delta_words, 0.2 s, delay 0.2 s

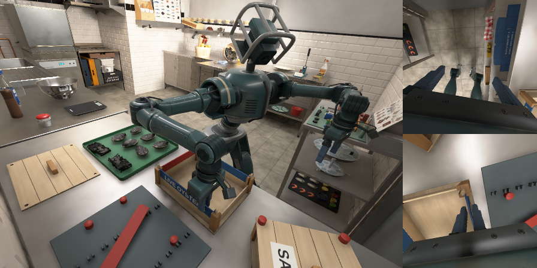R 44 465 364, 0 100 0, -67 0 -75, 14. L 523 390 567, 0 100 0, -82 0 -57, 110. Base. Camera 543, 4 51 86, 100 -8 0

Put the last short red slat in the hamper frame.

R left 21 up 31 near 5 cw 6 tipleft 1 open 9 B500500500
